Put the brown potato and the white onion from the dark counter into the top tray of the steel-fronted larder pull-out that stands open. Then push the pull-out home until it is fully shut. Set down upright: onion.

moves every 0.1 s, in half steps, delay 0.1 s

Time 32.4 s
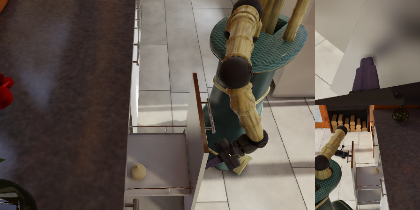C548 R543752398419553477445443562000e561650422

R401500495
R402500496
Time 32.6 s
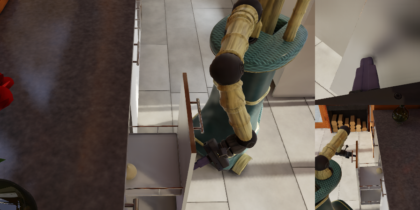C548 R532752397419553477445443562000e554649424

R402500496
R402500496
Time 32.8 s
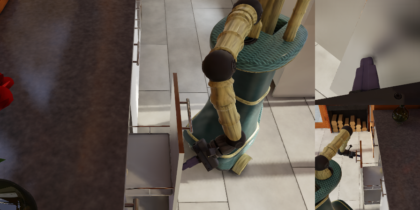C548 R522752397419553477445443562000e549648426

R401500495
R402500496
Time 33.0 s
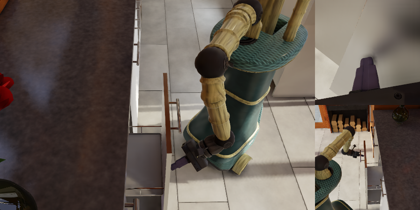C548 R512752397419553477445443562000e543647429

R402500496
R407500496
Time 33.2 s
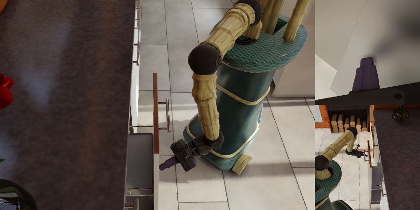C548 R502752396418553477446443562000e538647432

R411500496
R424500497
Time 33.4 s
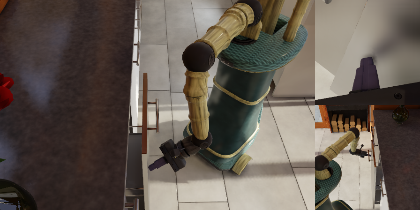C548 R492752396418553477446443562000e533647435

R435500498
R445500498
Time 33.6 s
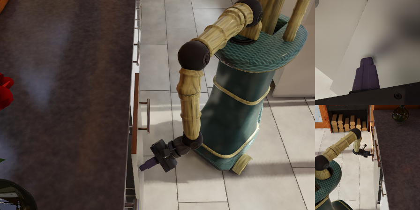C548 R484752396418553477446443562000e530648437

R454500498
R468500498
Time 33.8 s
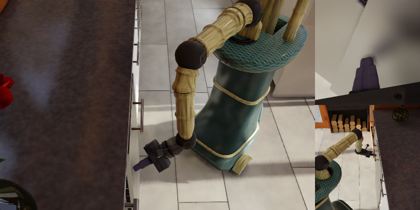C548 R478752396418553477446443562000e528648439

R480500500
R493500501
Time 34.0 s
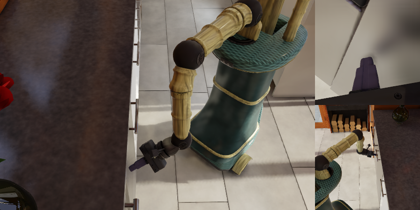C548 R475752396418553477446443562000e526649440

hold
R500498500
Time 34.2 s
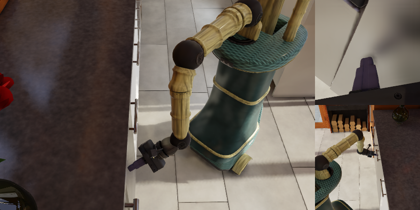C548 R474752396418553477446443562000e526649441

hold
hold
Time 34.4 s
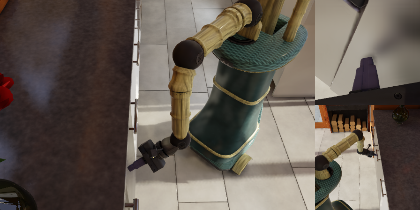C548 R474752396418553477446443562000e526649441

hold
hold
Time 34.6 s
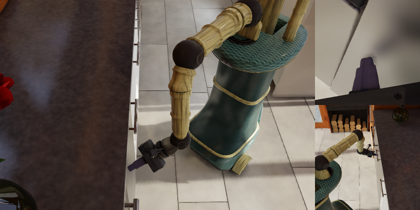C548 R474752396418553477446443562000e526649441

hold
hold
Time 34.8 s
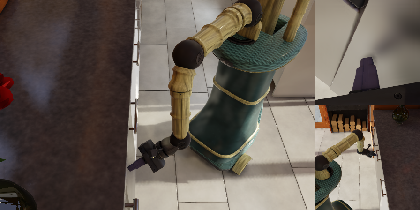C548 R474752396418553477446443562000e526649441

hold
hold
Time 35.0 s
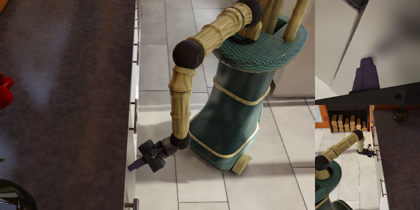C548 R474752396418553477446443562000e526649441

R518496500
R538492500500500500540
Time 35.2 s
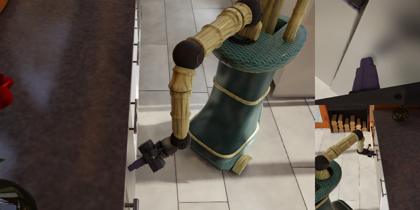C548 R474752396418553477446443562000e526649441

R564484501500500500540
R580480505500500500540
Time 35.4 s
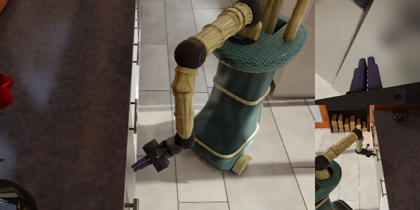C548 R480751396418553477446443562014e527648440

R589478504500500500540
R584480505500502500540
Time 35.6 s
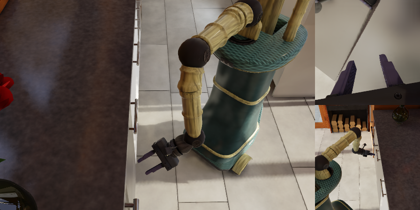C548 R489749396418553477446443562054e530645438

R565486502500502500540
R541490502500500500526
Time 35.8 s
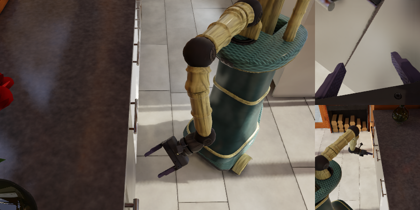C548 R498747396418553477446443562094e534642435

R520494500
hold
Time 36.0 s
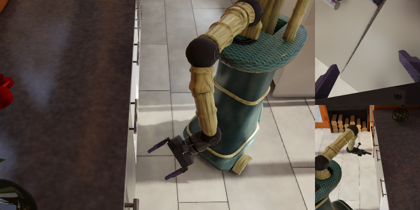C548 R502746396418553477446443562110e536641434

hold
hold
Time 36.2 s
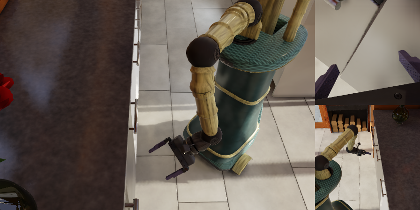C548 R502745396418553477446443562110e536641434

hold
hold
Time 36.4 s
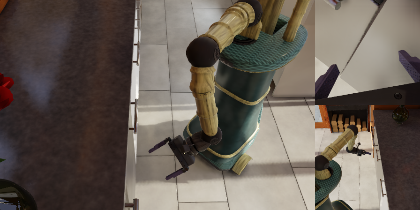C548 R502746396418553477446443562110e536641434

hold
hold
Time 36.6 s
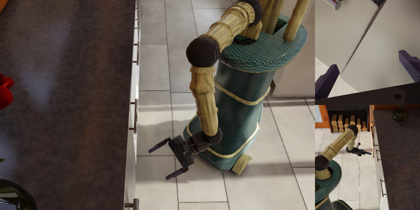C548 R502746396418553477446443562110e536641434

hold
hold
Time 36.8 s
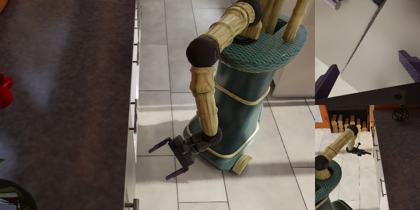C548 R502746396418553477446443562110e536641434

done
